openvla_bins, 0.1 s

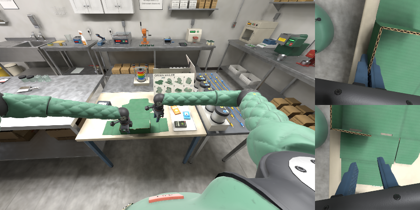R -9 111 852, -12 70 70, -41 -68 61, 37. L -230 208 830, 0 72 69, -7 -69 72, 3. Base. Camera 769, 0 -72 -69

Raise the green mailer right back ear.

131 118 133 134 104 118 117 128 128 128 128 128 128 0 128 128 128
